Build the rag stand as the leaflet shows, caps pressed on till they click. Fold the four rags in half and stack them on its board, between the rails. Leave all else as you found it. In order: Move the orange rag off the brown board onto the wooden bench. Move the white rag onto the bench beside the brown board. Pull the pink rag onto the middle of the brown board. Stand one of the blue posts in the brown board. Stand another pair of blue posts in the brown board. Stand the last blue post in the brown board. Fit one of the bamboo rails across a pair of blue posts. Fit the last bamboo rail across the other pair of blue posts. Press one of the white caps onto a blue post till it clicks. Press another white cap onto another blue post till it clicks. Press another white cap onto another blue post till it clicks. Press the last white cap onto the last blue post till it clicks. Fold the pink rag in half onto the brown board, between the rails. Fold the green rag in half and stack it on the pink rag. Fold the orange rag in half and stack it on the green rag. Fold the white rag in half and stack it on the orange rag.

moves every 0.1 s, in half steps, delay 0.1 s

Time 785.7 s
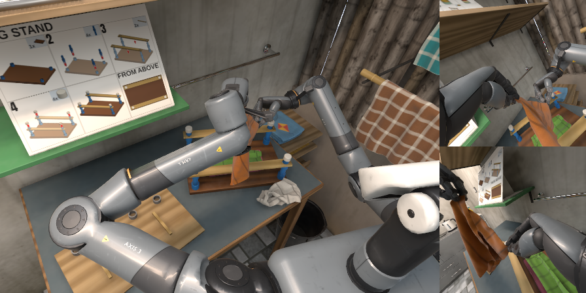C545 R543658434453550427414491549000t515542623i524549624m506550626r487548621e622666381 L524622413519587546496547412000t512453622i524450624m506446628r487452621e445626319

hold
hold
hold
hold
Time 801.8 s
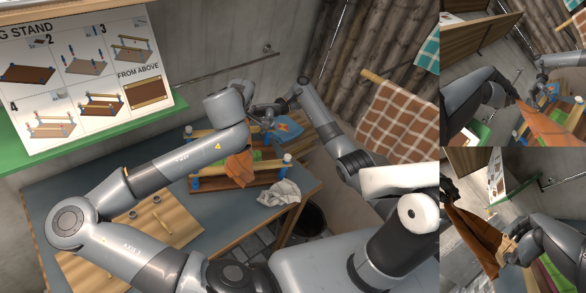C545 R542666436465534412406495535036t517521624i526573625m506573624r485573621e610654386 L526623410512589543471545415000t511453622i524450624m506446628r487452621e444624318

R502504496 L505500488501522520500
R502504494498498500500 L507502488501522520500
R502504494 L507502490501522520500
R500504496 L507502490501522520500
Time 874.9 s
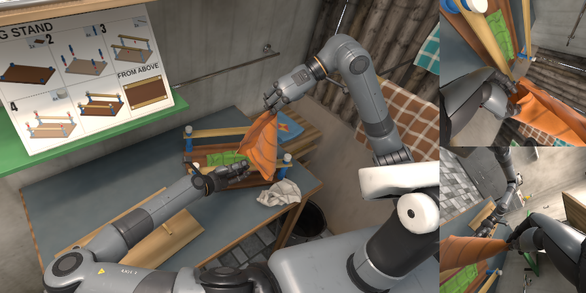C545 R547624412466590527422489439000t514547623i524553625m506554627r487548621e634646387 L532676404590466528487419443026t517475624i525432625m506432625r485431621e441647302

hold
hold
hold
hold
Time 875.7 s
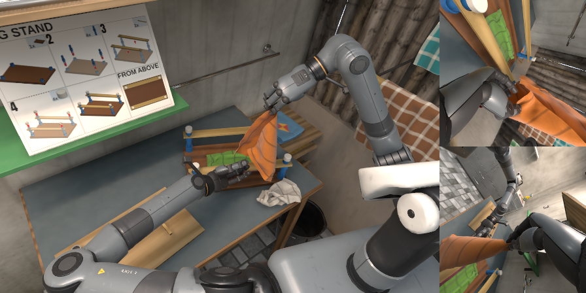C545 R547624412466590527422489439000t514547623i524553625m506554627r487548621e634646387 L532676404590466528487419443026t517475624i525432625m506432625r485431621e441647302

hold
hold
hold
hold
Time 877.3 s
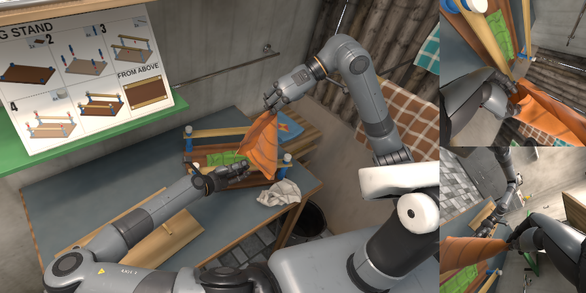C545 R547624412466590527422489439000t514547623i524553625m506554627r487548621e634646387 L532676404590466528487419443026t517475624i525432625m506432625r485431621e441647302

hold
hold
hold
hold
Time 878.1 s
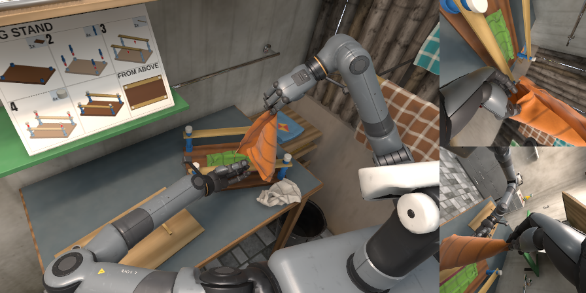C545 R547624412466590527422489439000t514547623i524553625m506554627r487548621e634646387 L532676404590466528487419443026t517475624i525432625m506432625r485431621e441647302

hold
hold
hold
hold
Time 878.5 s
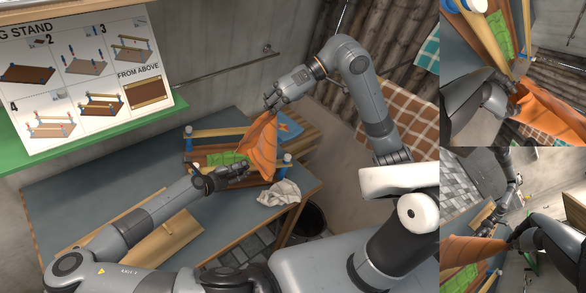C545 R547624412466590527422489439000t514547623i524553625m506554627r487548621e634646387 L532676404590466528487419443026t517475624i525432625m506432625r485431621e441647302

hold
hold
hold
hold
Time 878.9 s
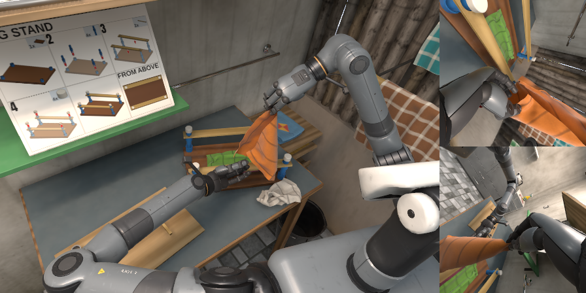C545 R547624412466590527422489439000t514547623i524553625m506554627r487548621e634646387 L532676404590466528487419443026t517475624i525432625m506432625r485431621e441647302

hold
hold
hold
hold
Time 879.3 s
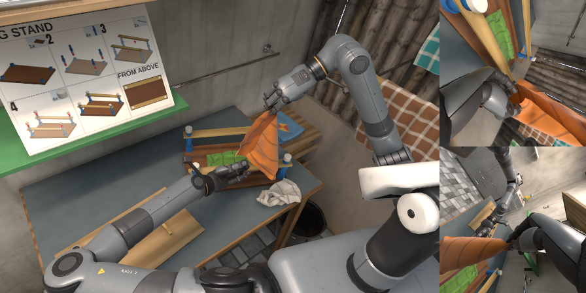C545 R547624412466590527422489439000t514547623i524553625m506554627r487548621e634646387 L532676404590466528487419443026t517475624i525432625m506432625r485431621e441647302

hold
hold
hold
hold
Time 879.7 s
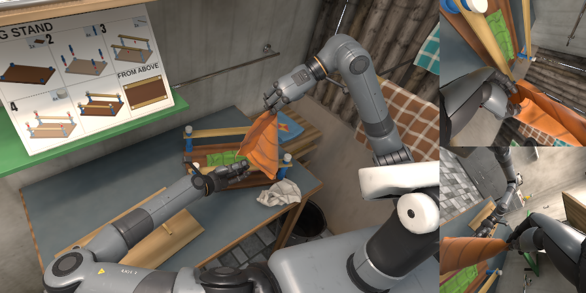C545 R547624412466590527422489439000t514547623i524553625m506554627r487548621e634646387 L532676404590466528487419443026t517475624i525432625m506432625r485431621e441647302

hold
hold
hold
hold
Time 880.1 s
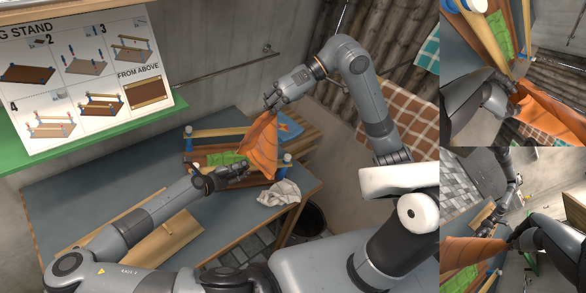C545 R547624412466590527422489439000t514547623i524553625m506554627r487548621e634646387 L532676404590466528487419443026t517475624i525432625m506432625r485431621e441647302

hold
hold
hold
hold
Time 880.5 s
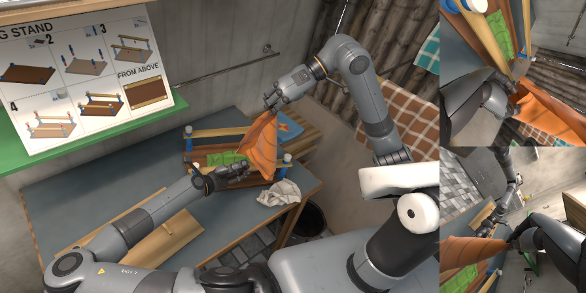C545 R547624412466590527422489439000t514547623i524553625m506554627r487548621e634646387 L532676404590466528487419443026t517475624i525432625m506432625r485431621e441647302

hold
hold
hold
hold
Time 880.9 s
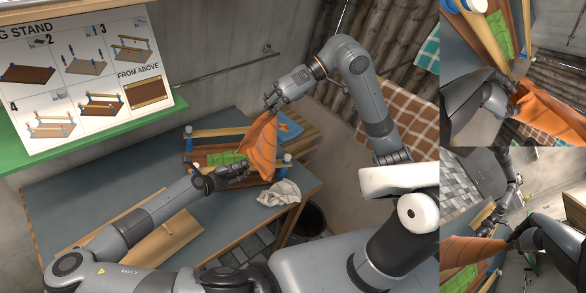C545 R547624412466590527422489439000t514547623i524553625m506554627r487548621e634646387 L532676404590466528487419443026t517475624i525432625m506432625r485431621e441647302

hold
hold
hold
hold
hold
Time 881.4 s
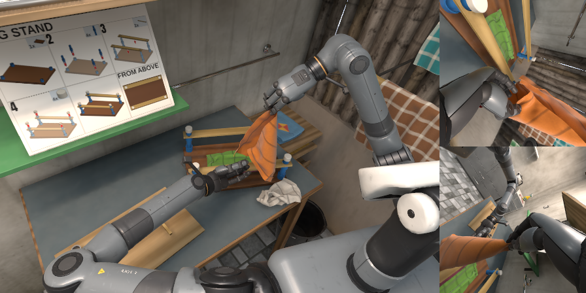C545 R547624412466590527422489439000t514547623i524553625m506554627r487548621e634646387 L532676404590466528487419443026t517475624i525432625m506432625r485431621e441647302

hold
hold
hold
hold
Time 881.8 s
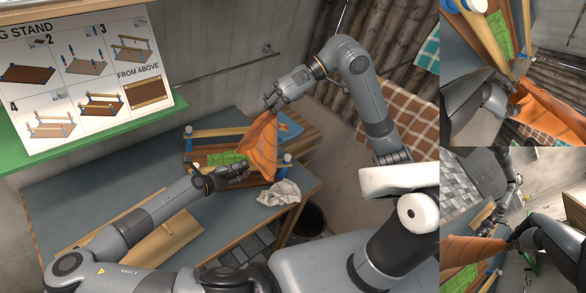C545 R547624412466590527422489439000t514547623i524553625m506554627r487548621e634646387 L532676404590466528487419443026t517475624i525432625m506432625r485431621e441647302

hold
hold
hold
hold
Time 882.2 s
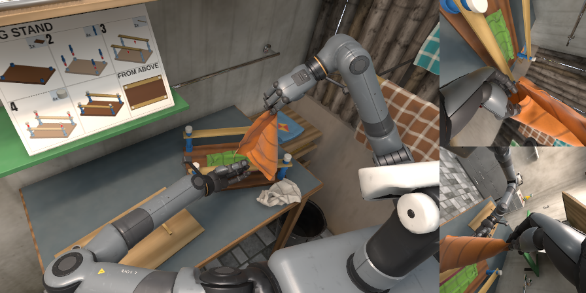C545 R547624412466590527422489439000t514547623i524553625m506554627r487548621e634646387 L532676404590466528487419443026t517475624i525432625m506432625r485431621e441647302

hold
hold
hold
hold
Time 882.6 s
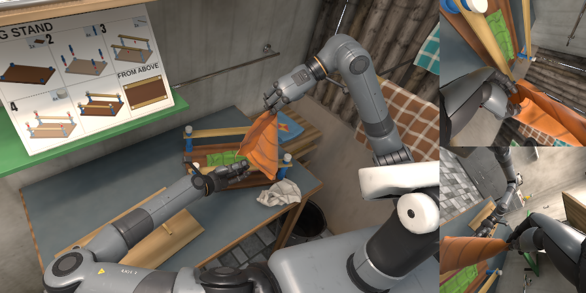C545 R547624412466590527422489439000t514547623i524553625m506554627r487548621e634646387 L532676404590466528487419443026t517475624i525432625m506432625r485431621e441647302

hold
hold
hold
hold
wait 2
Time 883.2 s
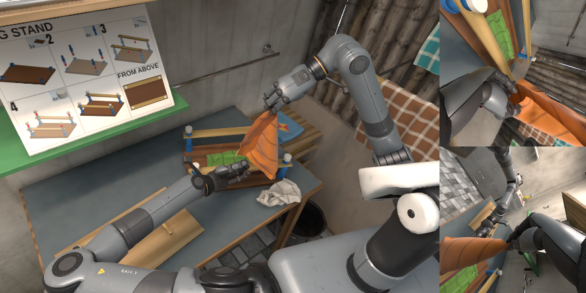C545 R547624412466590527422489439000t514547623i524553625m506554627r487548621e634646387 L532676404590466528487419443026t517475624i525432625m506432625r485431621e441647302

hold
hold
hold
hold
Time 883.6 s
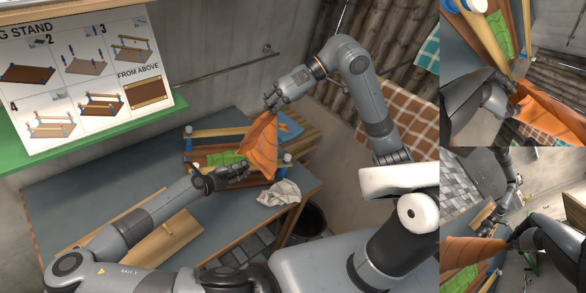C545 R547624412466590527422489439000t514547623i524553625m506554627r487548621e634646387 L532676404590466528487419443026t517475624i525432625m506432625r485431621e441647302

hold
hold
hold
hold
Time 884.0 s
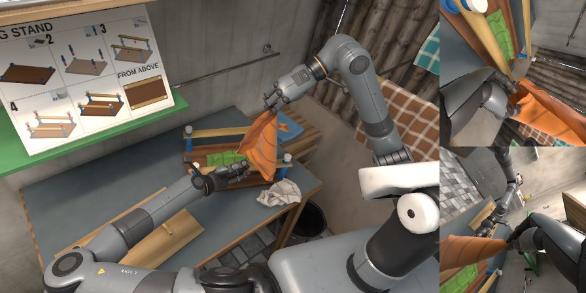C545 R547624412466590527422489439000t514547623i524553625m506554627r487548621e634646387 L532676404590466528487419443026t517475624i525432625m506432625r485431621e441647302

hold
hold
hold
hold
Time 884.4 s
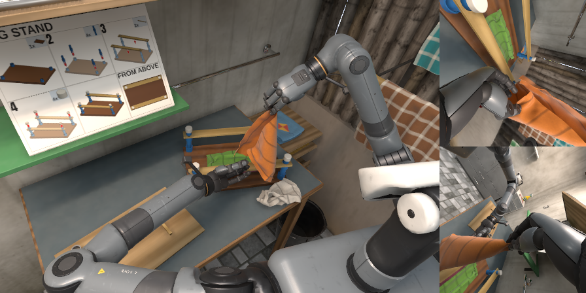C545 R547624412466590527422489439000t514547623i524553625m506554627r487548621e634646387 L532676404590466528487419443026t517475624i525432625m506432625r485431621e441647302

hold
L504496502t500501500i500499500m500499500r500499500
L506494504t500504500i500496500m500496500r500496500
L510490507
L512488507
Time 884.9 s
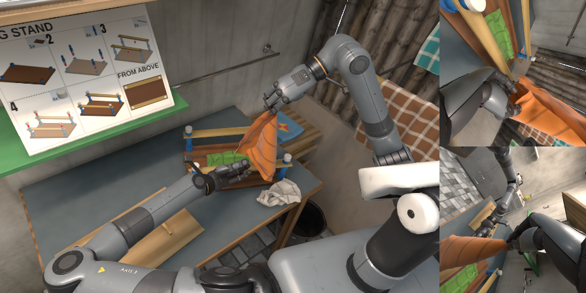C545 R547624412466590527422489439000t514547623i524553625m506554627r487548621e634646387 L532675405590466528487419443029t516476624i526431625m506430625r485430621e441646303

L512486507
L511486509
L511488509
L511488509
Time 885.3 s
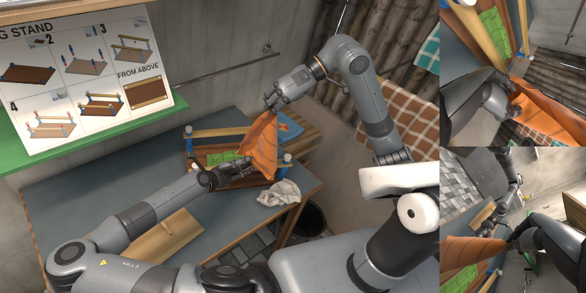C545 R547624412466590527422489439000t514547623i524553625m506554627r487548621e634646387 L535672407590466528487419443034t516478624i526428625m506428625r485428621e442643306

L512488507
L510490507
L508492504
L506494502
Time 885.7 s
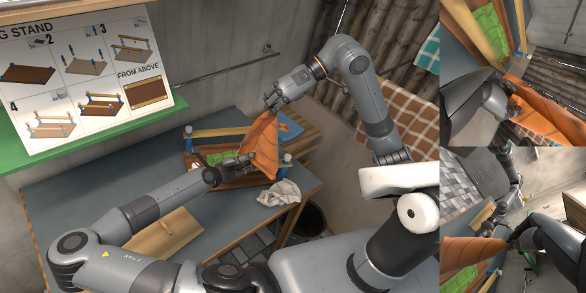C545 R547624412466590527422489439000t514547623i524553625m506554627r487548621e634646387 L537670408590466528487419443034t516479624i526428625m506428625r485428621e442640309

hold
hold
hold
hold
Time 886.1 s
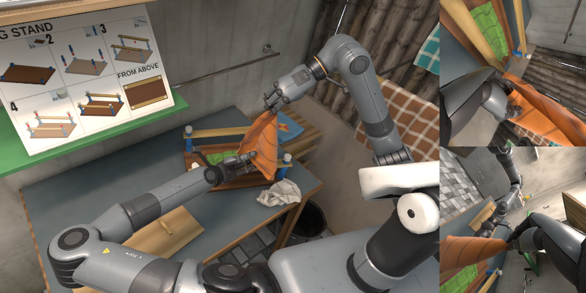C545 R547624412466590527422489439000t514547623i524553625m506554627r487548621e634646387 L538669409590466528487419443034t516479624i526428625m506428625r485428621e442639310

hold
hold
hold
L498496498500502502500t500494500i499506500m500505500r500504500
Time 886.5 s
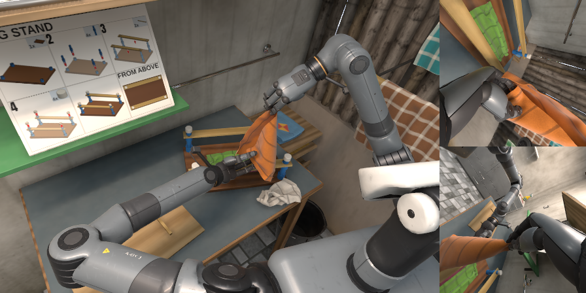C545 R547624412466590527422489439000t514547623i524553625m506554627r487548621e634646387 L538669409590466528487419443034t516479624i526428625m506428625r485428621e442639310

L494494496502506504500
L493490492501510508500t500494500i499506500m500505500r500504500
L491488489501514510500t501496499i500503499m500501499r501507500e497492492
L491486489503514510500t501489497i499507498m500503499r501508500
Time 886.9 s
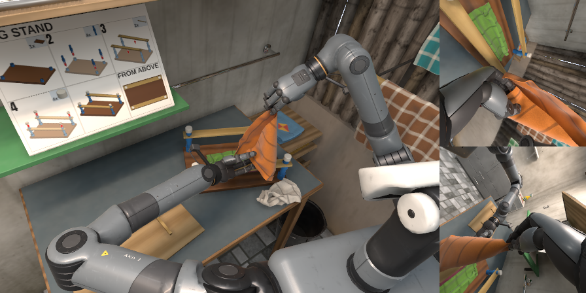C545 R547624412466590527422489439000t514547623i524553625m506554627r487548621e634646387 L537668408592469524488419443023t516473624i525434625m506433625r485431621e442639309

L491486489503514510500t500499500i500502500m500501500r500503500
L491486487501516510500t500495499i500504499m500502500r500504500
L491488487501516510500t501491497i500506498m500504499
L493488490503514508500t500504501i500497500m500501500r500497500
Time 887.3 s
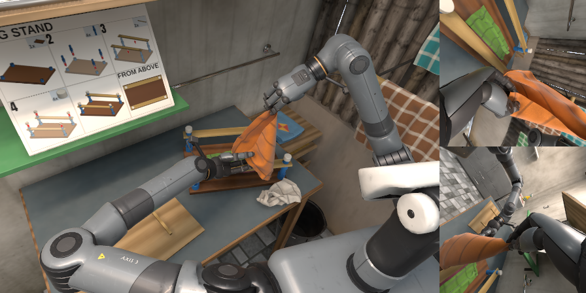C545 R547624412466590527422489439000t514547623i524553625m506554627r487548621e634646387 L535665405596476514488419443015t517468623i525438624m506435624r486438621e441637307

L493488492504510506500m500499501
L496494494502508504500m500498501
L498498498500504502500
hold
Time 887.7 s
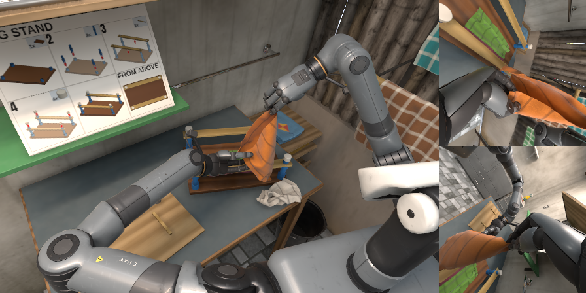C545 R547624412466590527422489439000t514547623i524553625m506554627r487548621e634646387 L534664402598481505487419443018t517470623i525436624m506435625r486435621e441637307

L500500500
hold
hold
hold
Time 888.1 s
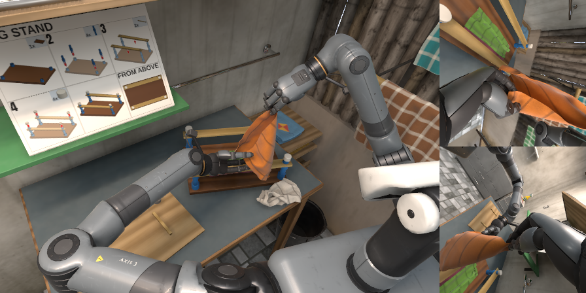C545 R547624412466590527422489439000t514547623i524553625m506554627r487548621e634646387 L534664403598481505487419443020t517471623i525436624m506435625r486435621e441637307

hold
hold
hold
hold
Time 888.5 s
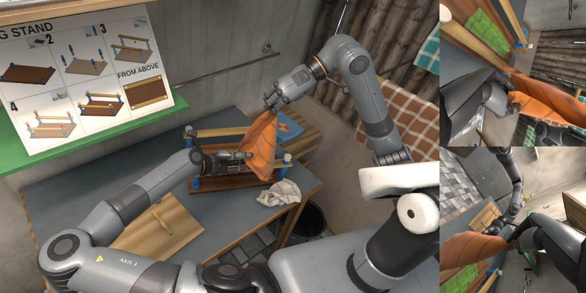C545 R547624412466590527422489439000t514547623i524553625m506554627r487548621e634646387 L534664402598481505487419443020t517471624i525436624m506435625r486435621e441637307

hold
hold
hold
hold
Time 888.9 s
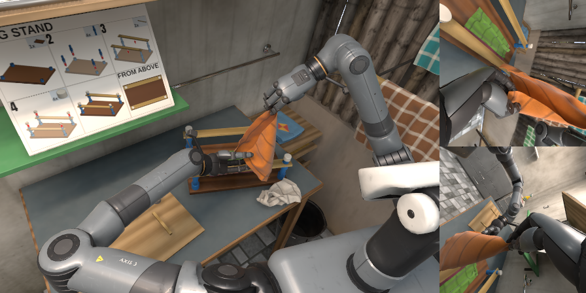C545 R547624412466590527422489439000t514547623i524553625m506554627r487548621e634646387 L534664402598481505487419443020t517471624i525436624m506435625r486435621e441637307

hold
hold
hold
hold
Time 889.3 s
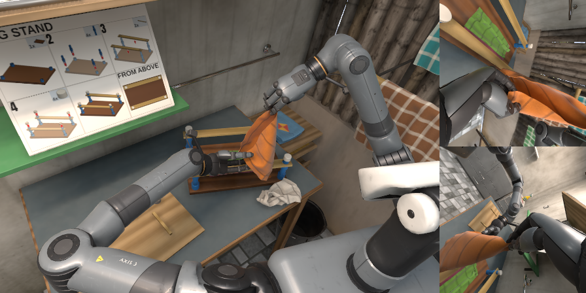C545 R547624412466590527422489439000t514547623i524553625m506554627r487548621e634646387 L534664402598481505487419443020t517471624i525436624m506435625r486435621e441637307

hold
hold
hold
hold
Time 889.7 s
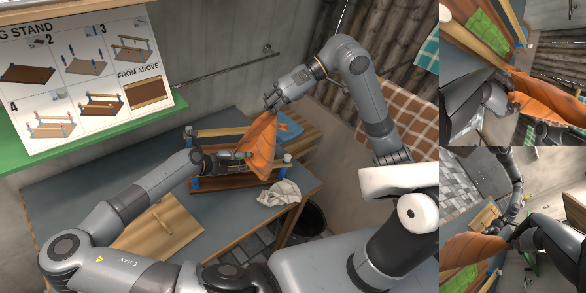C545 R547624412466590527422489439000t514547623i524553625m506554627r487548621e634646387 L534664402598481505487419443020t517471624i525436624m506435625r486435621e441637307

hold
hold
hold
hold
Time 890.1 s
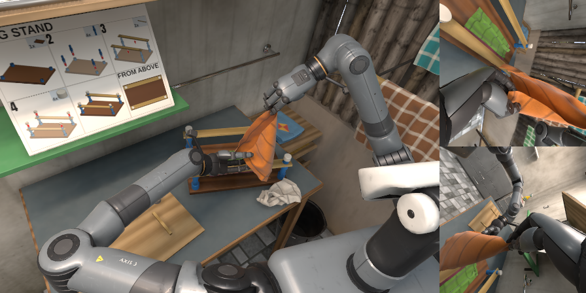C545 R547624412466590527422489439000t514547623i524553625m506554627r487548621e634646387 L534664402598481505487419443020t517471624i525436624m506435625r486435621e441637307

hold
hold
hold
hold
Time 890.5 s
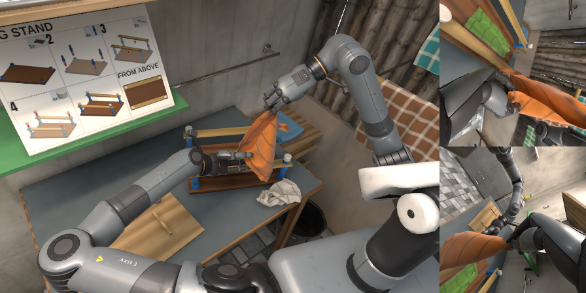C545 R547624412466590527422489439000t514547623i524553625m506554627r487548621e634646387 L534664402598481505487419443020t517471624i525436624m506435625r486435621e441637307

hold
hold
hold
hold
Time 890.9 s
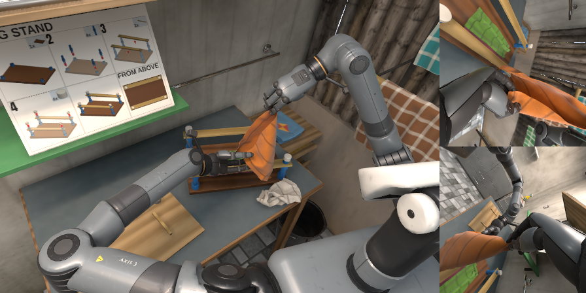C545 R547624412466590527422489439000t514547623i524553625m506554627r487548621e634646387 L534664402598481505487419443020t517471624i525436624m506435625r486435621e441637307

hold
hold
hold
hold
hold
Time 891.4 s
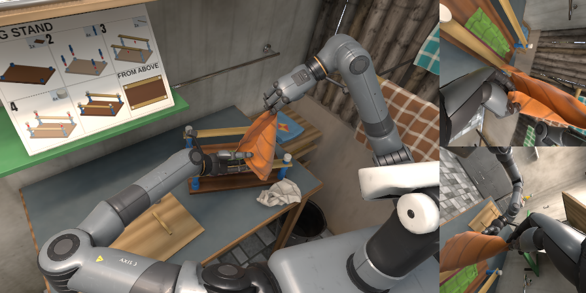C545 R547624412466590527422489439000t514547623i524553625m506554627r487548621e634646387 L534664402598481505487419443020t517471624i525436624m506435625r486435621e441637307

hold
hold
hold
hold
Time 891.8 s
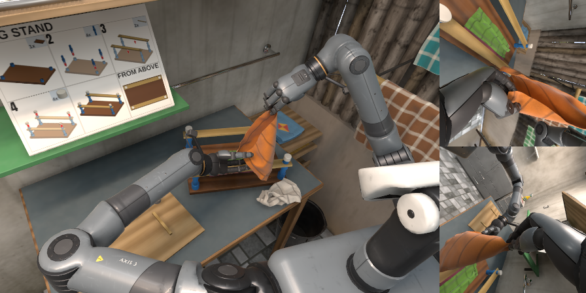C545 R547624412466590527422489439000t514547623i524553625m506554627r487548621e634646387 L534664402598481505487419443020t517471624i525436624m506435625r486435621e441637307

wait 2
L500498500500504502500
L498498498502508504500
L498498498503510508500
L496498498501514510500
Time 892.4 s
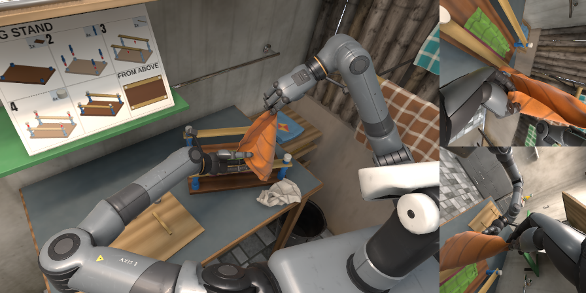C545 R547624412466590527422489439000t514547623i524553625m506554627r487548621e634646387 L534663402598482502487419443020t517471624i525436624m506435625r486435621e441637307

L496496498501516512500
L496496498503516512500
L498496500503516510500
L498496498503516510500
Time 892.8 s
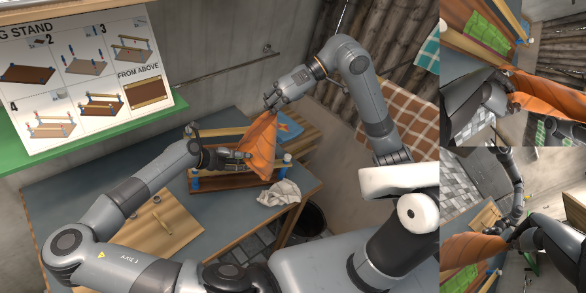C545 R547624412466590527422489439000t514547623i524553625m506554627r487548621e634646387 L533663401599491491487419443020t517471624i525436624m506435625r486435621e442636310

L496496498503516510500
L498496498503516510500
L498496498503516512500
L498496498501514512500
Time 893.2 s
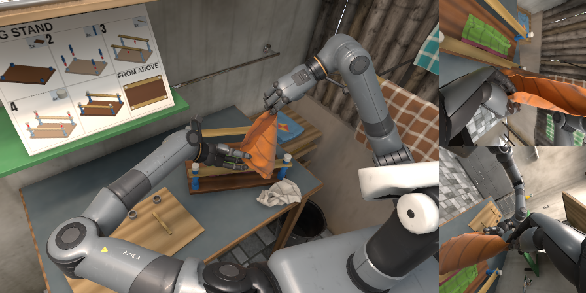C545 R547624412466590527422489439000t514547623i524553625m506554627r487548621e634646387 L532663400597500477486419443020t517471624i525436624m506435625r486435621e443636314

L496496500501514510500
L498498498503516510500
L498496498503516512500
L498496498503516512500
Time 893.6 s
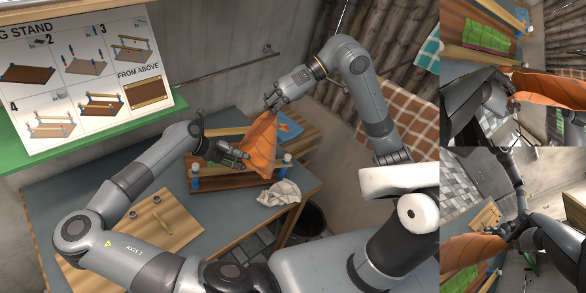C545 R547624412466590527422489439000t514547623i524553625m506554627r487548621e634646387 L531662400594507468487419443020t517471624i525436624m506435625r486435621e444635317

L498496498503514510500
L498498498501512508500
L498498498502510506500
L500500498502506504500
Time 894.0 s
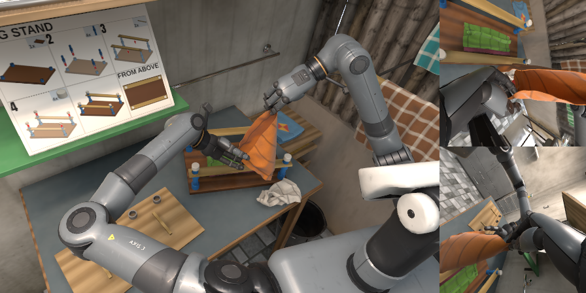C545 R547624412466590527422489439000t514547623i524553625m506554627r487548621e634646387 L531662399590515458487419443020t517471624i525436624m506435625r486435621e446634321

L500500500500502502500
hold
hold
hold
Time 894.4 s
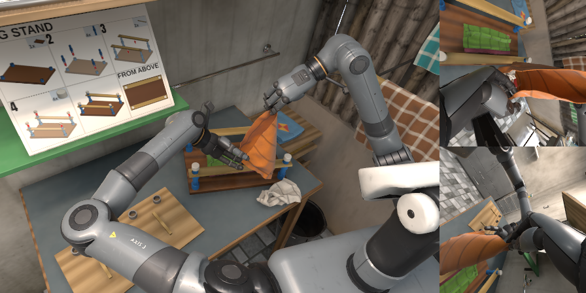C545 R547624412466590527422489439000t514547623i524553625m506554627r487548621e634646387 L530662399588517456487419443020t517471624i525436624m506435625r486435621e446634322

hold
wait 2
L504500500t500495500i500503501m500505500r500505500
L510500501
L512502499t500495500i500504500m500505500r500505500
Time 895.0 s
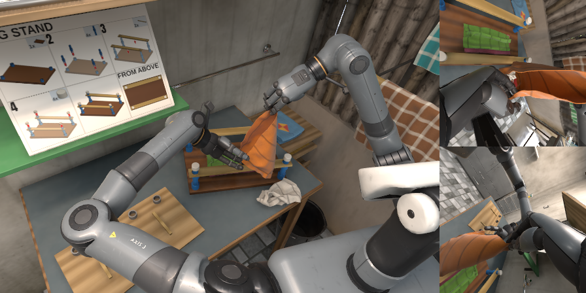C545 R547624412466590527422489439000t514547623i524553625m506554627r487548621e634646387 L531662399588517456487419443018t517470624i525436625m506436625r486436621e446634322

L510502501t500496500i499506500m500505500r500505500
L506500500t500496500i499506500m500505500r500505500
Lt500496500i499506500m500506500r500505500
Lt500496500i499507500m500506500r500505500
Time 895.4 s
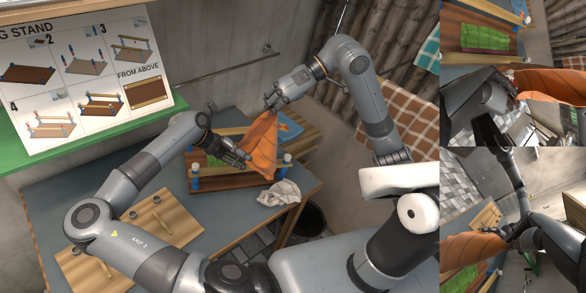C545 R547624412466590527422489439000t514547623i524553625m506554627r487548621e634646387 L533662399588517456487419443004t517464624i524443625m506444625r487444621e447634323

Lt500496500i499507500m500506500r500505500
Lt500495500i499507499m500506500r500505500
Lt500494499r500505500
Lt500496499i500504499m500502499
